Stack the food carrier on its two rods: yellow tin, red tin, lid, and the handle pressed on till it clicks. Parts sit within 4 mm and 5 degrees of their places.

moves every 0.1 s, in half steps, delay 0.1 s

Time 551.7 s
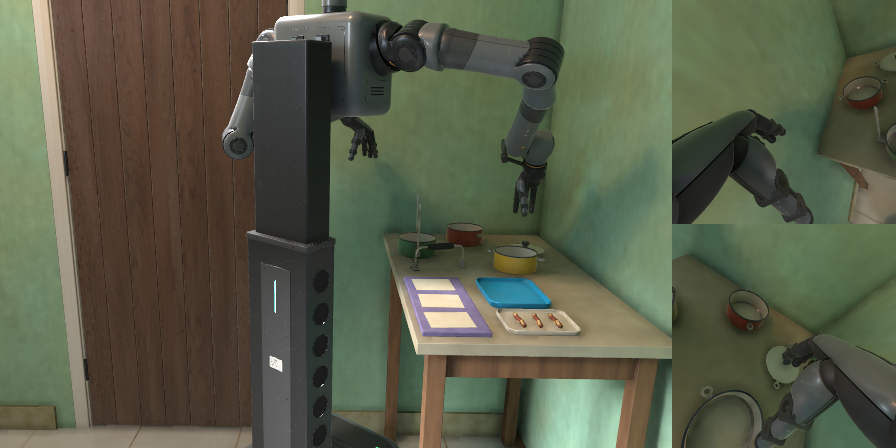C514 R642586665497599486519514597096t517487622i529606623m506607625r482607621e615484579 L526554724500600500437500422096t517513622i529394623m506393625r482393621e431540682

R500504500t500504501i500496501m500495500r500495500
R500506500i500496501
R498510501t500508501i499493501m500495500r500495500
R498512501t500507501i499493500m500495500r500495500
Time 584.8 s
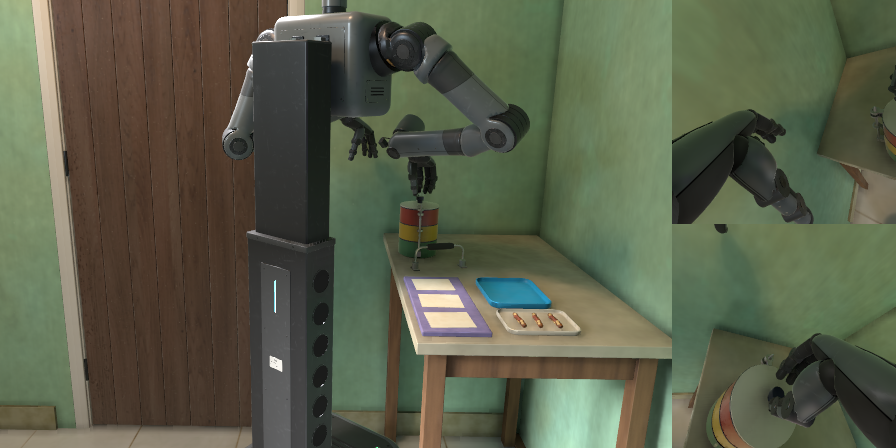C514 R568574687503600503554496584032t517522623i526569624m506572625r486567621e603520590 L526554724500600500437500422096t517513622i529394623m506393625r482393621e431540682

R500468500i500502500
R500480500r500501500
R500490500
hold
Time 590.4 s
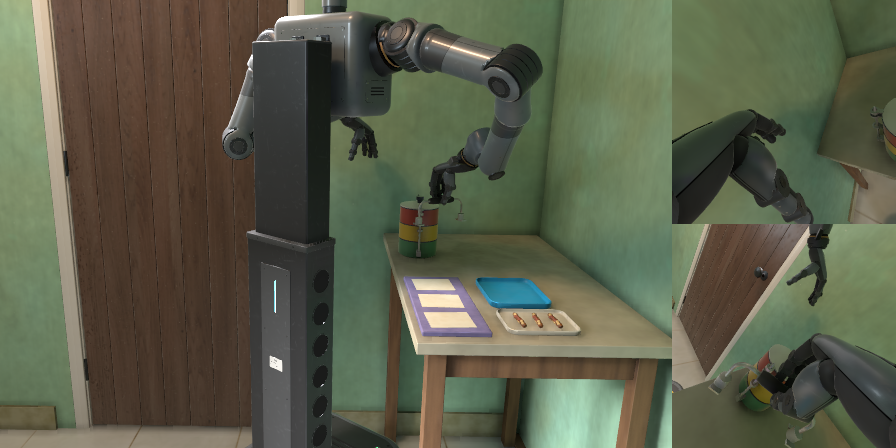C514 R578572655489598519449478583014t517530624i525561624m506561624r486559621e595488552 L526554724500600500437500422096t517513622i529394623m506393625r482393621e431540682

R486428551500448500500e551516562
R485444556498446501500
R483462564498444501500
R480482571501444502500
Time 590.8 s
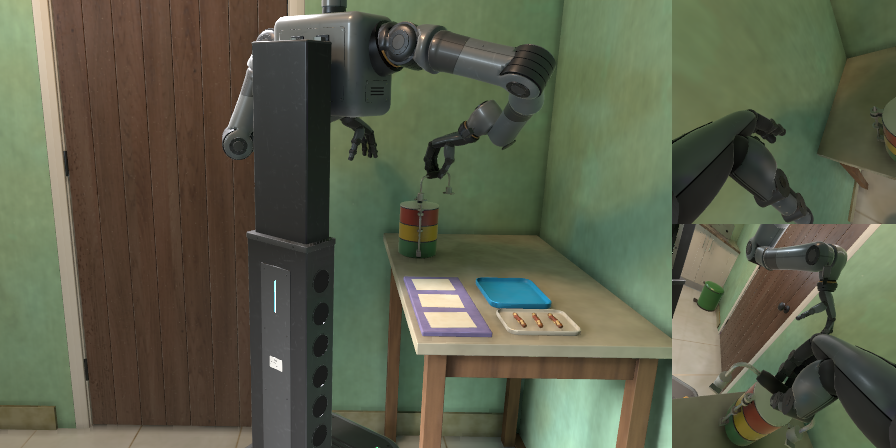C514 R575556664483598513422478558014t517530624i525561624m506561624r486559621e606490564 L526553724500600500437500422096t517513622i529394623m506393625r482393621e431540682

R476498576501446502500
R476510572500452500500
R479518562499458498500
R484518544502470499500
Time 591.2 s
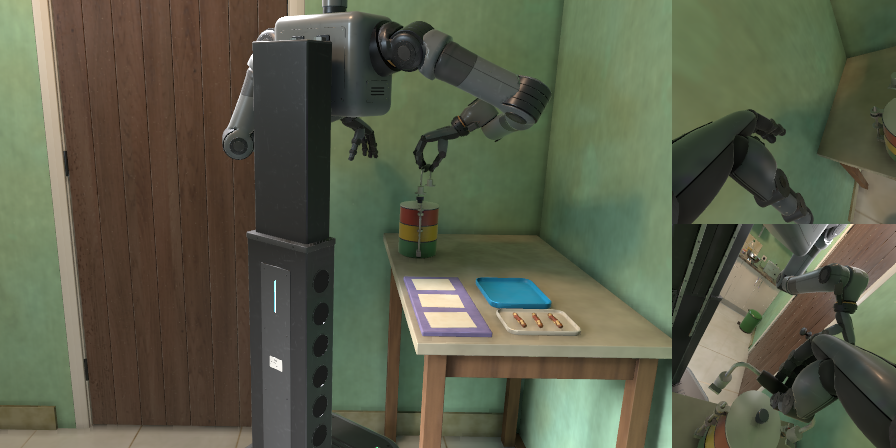C514 R571556679478597505406478524014t517530624i525561624m506561624r486559621e613505590 L526554724500600500437500422096t517513622i529394623m506393625r482393621e431540682

R490512528502482499500
R496506512500492500500
hold
hold
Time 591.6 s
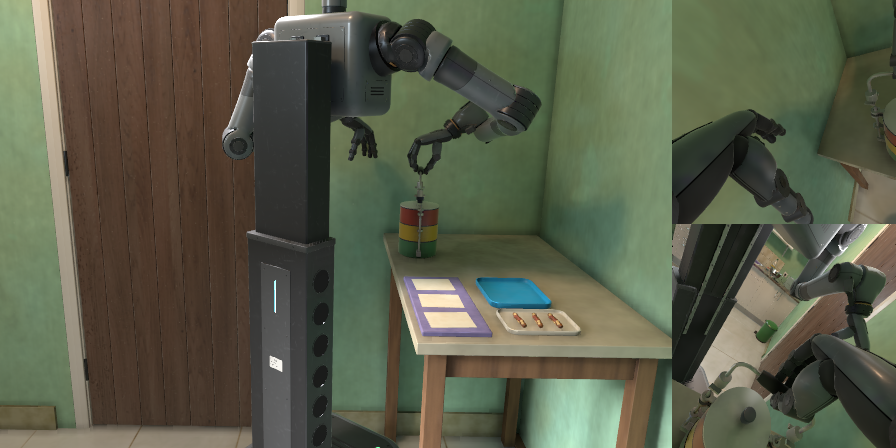C514 R569559686478598502403478508014t517530624i525561624m506561624r486559621e613510603 L526554724500600500437500422096t517513622i529394623m506393625r482393621e431540682

hold
R500500500502500499500
R501502497502498499500
R501506494501496502500
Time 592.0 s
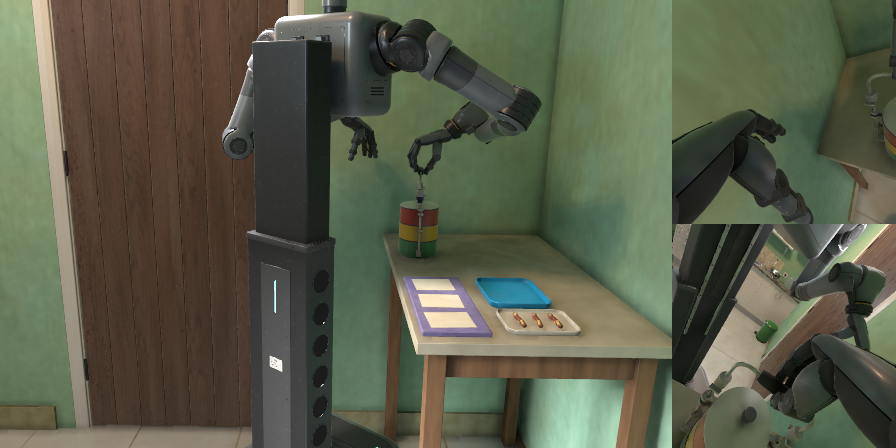C514 R569559686478598502403478508014t517530624i525561624m506561624r486559621e613510602 L526554724500600500437500422096t517513622i529394623m506393625r482393621e431540682

R503508493501496502500
R501512494501496502500
R502518496500496500500
R501522497
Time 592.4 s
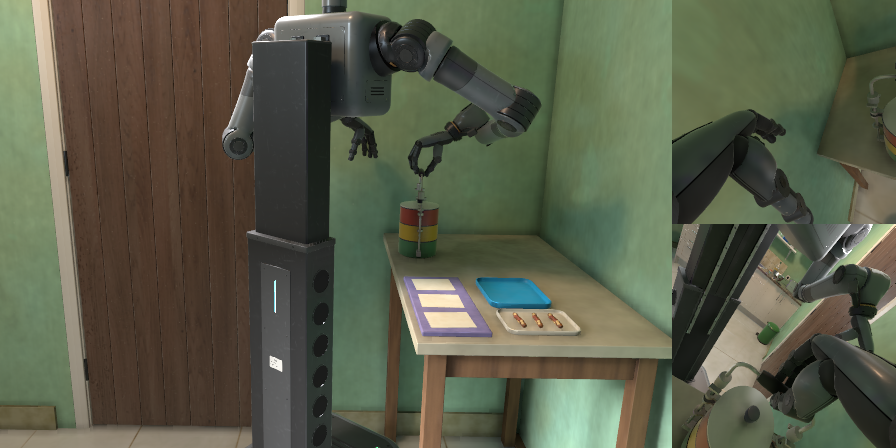C514 R570561685477597502403477505014t517530624i525561624m506561624r486559621e612510602 L526554724500600500437500422096t517513622i529394623m506393625r482393621e431540682

R500522500
R500522500
R500518500
R500512500
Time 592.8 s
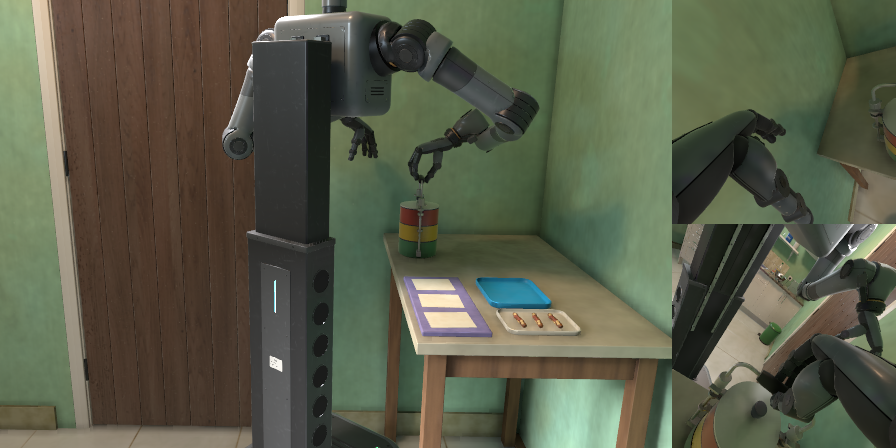C514 R570565684477597502403477504014t517530624i525561624m506561624r486559621e612512603 L526554724500600500437500422096t517513622i529394623m506393625r482393621e431540682

R500506500
hold
hold
R500504500t503533485i499482493m500492497r500494497
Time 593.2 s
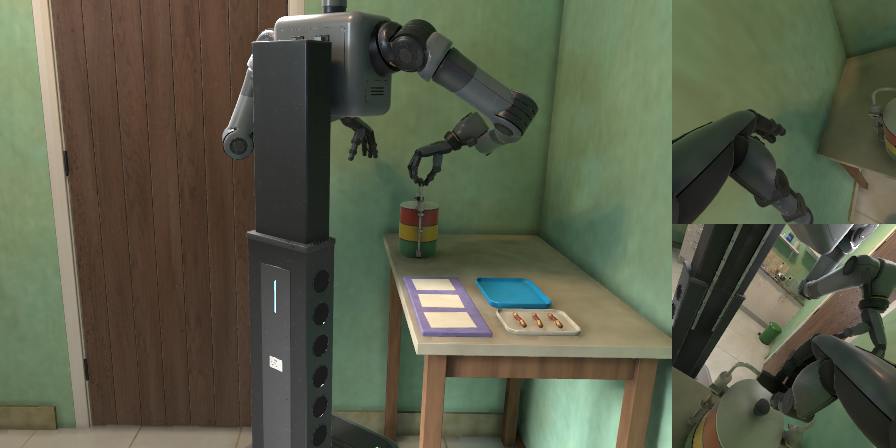C514 R570567684477597502403477504014t517530624i525561624m506561624r486559621e611512603 L526554724500600500437500422096t517513622i529394623m506393625r482393621e431540682

R502508499t506547473i498473487m500487494r501491496
R501514497t507549470i498471485m500486493
R499522498500500500500t507549470i497469485m500484493
R499530498
R499536498t508549469i497469484m500483492r501492497
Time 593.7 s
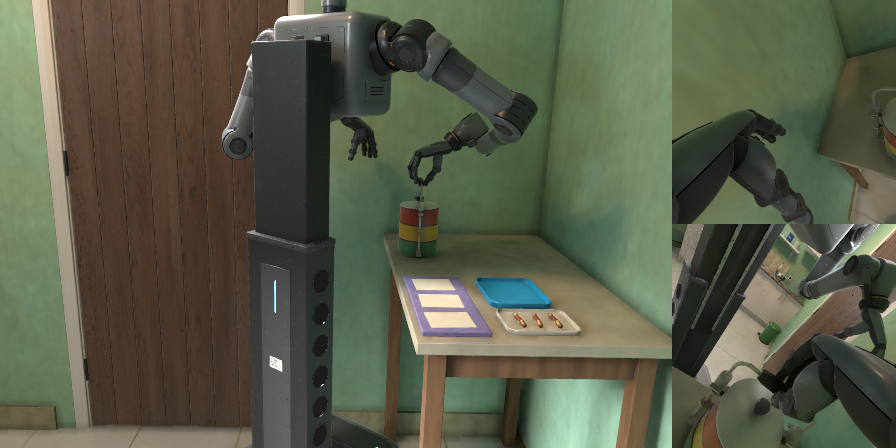C514 R570568684477597503403477504012t517532623i525561625m506561624r486559621e611513603 L526553723500600500437500422096t517513622i529394623m506393625r482393621e431540682

R501536497
R502502503500500500500
hold
R501504504
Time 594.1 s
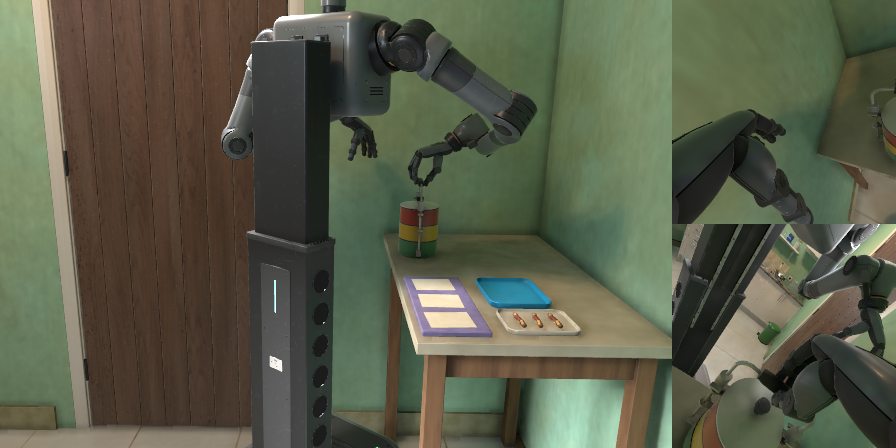C514 R570568684477597504403477504012t517532623i525561625m506561625r486560621e611513603 L526554723500600500437500422096t517513622i529394623m506393625r482393621e431540682

hold
hold
R501502502
hold
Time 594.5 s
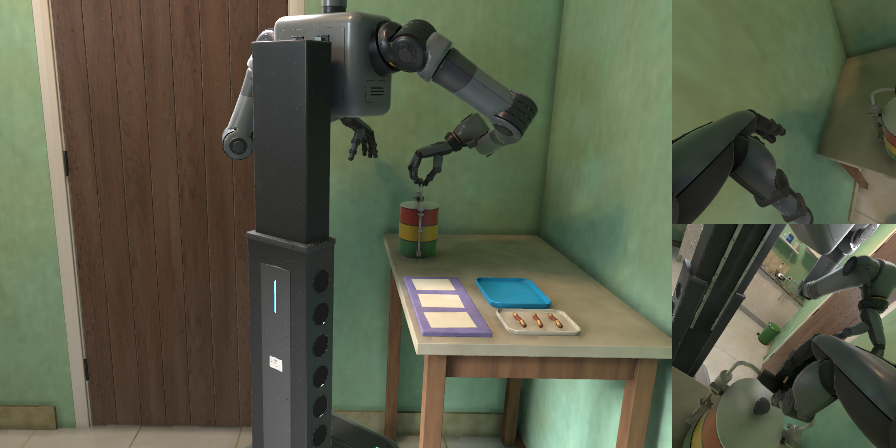C514 R570568685476597503403476504012t517532623i525561625m506561625r486559621e611513603 L526553723500600500437500422096t517513622i529394623m506393625r482393621e431540682

hold
hold
R500500500
R500496500
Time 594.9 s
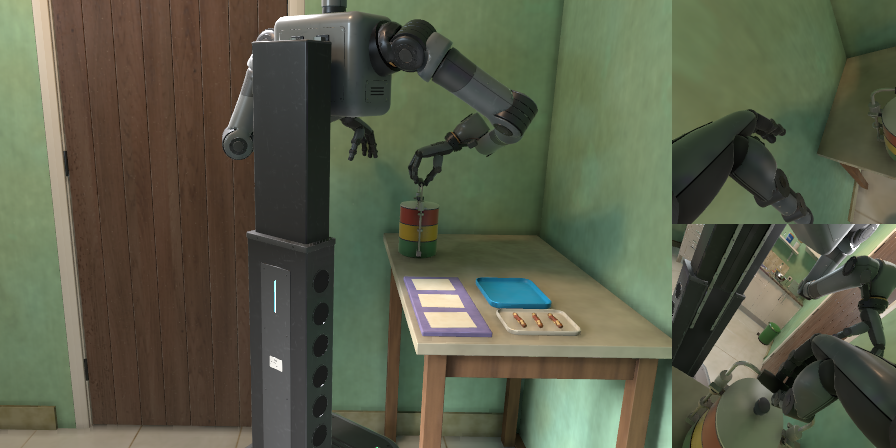C514 R570568685476597503403476504012t517532623i525561625m506561625r486559621e611513603 L526554724500600500437500422096t517513622i529394623m506393625r482393621e431540682

R500494500
R500492500
R500490500
hold
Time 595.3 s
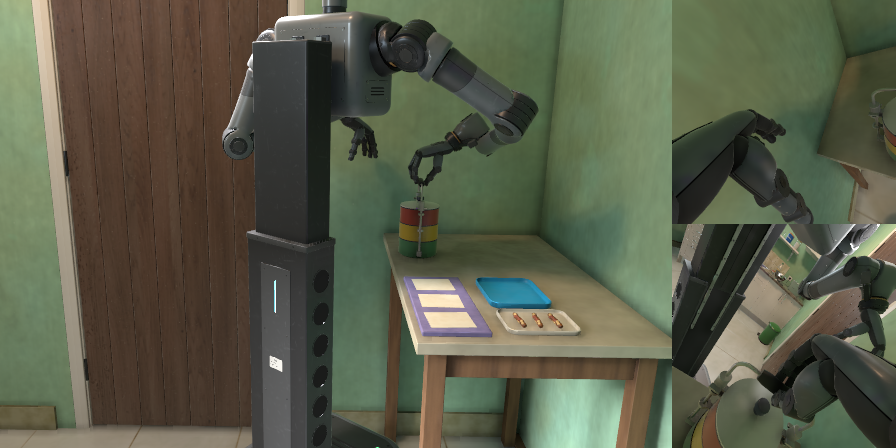C514 R570567685476597503403476504012t516532623i525561625m506561625r486559621e611513602 L526554724500600500437500422096t517513622i529394623m506393625r482393621e431540682

hold
hold
hold
hold
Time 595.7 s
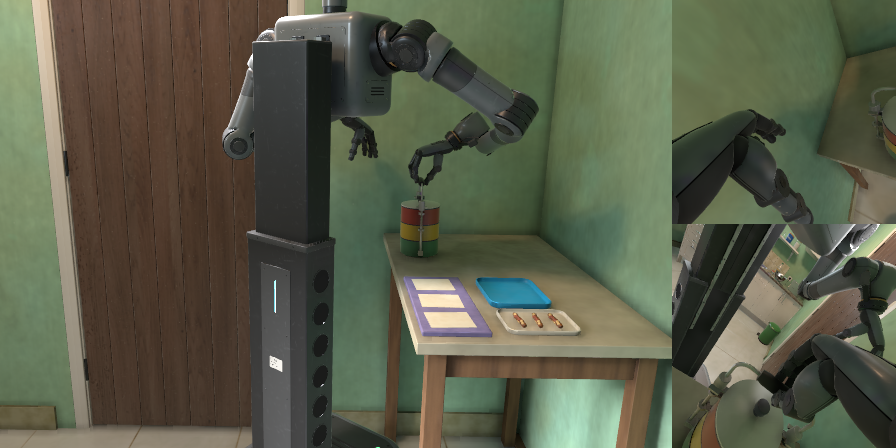C514 R570567685476597503403476504012t516532623i525561625m506561625r486559621e611512602 L526554724500600500437500422096t517513622i529394623m506393625r482393621e431540682

hold
hold
hold
hold
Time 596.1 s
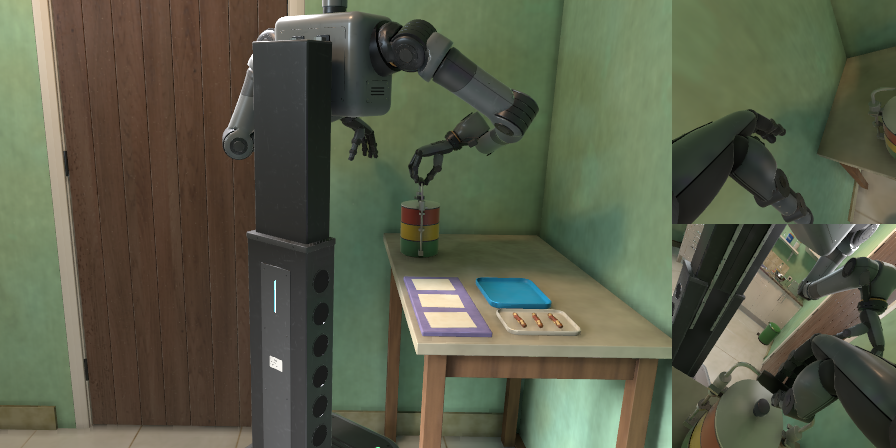C514 R570567685476597503403476504012t516532623i525561625m506561625r486559621e611512602 L526554724500600500437500422096t517513622i529394623m506393625r482393621e431540682

hold
R499498498
R499500498
R500502500
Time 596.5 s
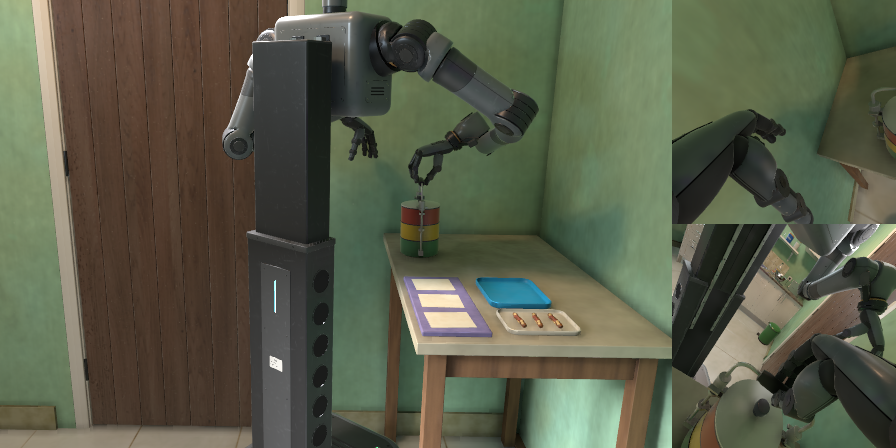C514 R570567685476597503403476504012t516532623i525561625m506561625r486559621e611512602 L526554724500600500437500422096t517513622i529394623m506393625r482393621e431540682

R500504500t506540480i498476490m500487494r500494498
R499502498t502515495i499492497m500495498r500498499
R497500499t500499500i500501500m500501500r500501500
R497498499t500499500i500501500
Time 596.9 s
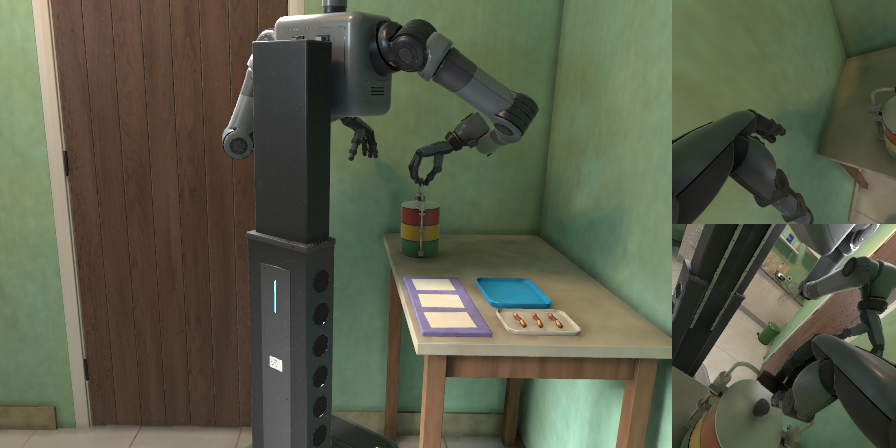C514 R570567685476597504403476504013t517531623i525561625m506561625r486559621e611512602 L526554724500600500437500422096t517513622i529394623m506393625r482393621e431540682

R497496499t500499500i500502500m500502500r500502500
R500490500t500500499i500502500m500503500r500503500
R500482500t500496499i501505500m500506500r499507500
R500468500t500492500i501510500m500510500r499512500
